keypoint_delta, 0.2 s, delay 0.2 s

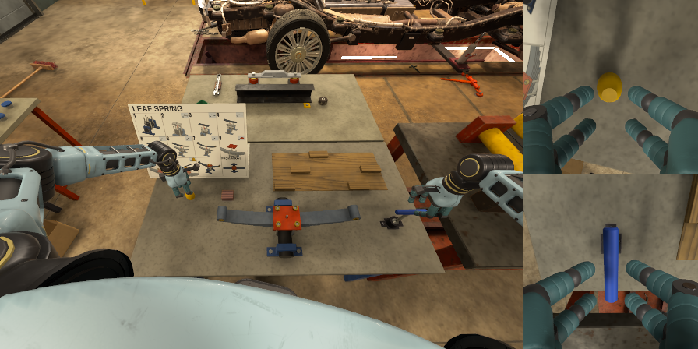R 522 601 262, 1 100 0, -1 0 100, 28, tips 18 -22 131, 19 22 131, -19 22 131, -19 -23 131. L -311 701 383, 0 100 0, 34 0 -94, 31, tips 19 23 131, 19 -23 131, -19 -23 131, -19 23 131. Base. Head 12 57. Camera 776, 0 84 54, 100 0 0

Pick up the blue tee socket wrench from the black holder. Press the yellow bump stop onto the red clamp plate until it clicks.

R501500500499501495499501504i500500500m500500500r500501500 L499504500498500504501500495i500499500m500500500r500500500 B500500500 E499500
